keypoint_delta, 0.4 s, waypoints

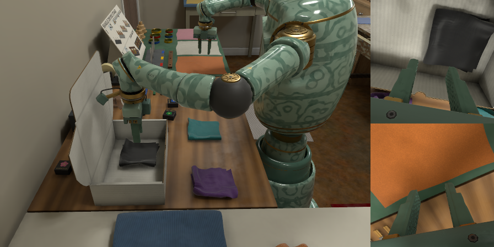R 97 535 1429, 0 100 1, 98 0 -22, 35. L -145 515 691, 0 100 -1, -1 1 100, 39. Base. Camera 648, 0 57 82, 100 0 0

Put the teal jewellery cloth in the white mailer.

R501500500 L575501542501501505501501496 B500500500
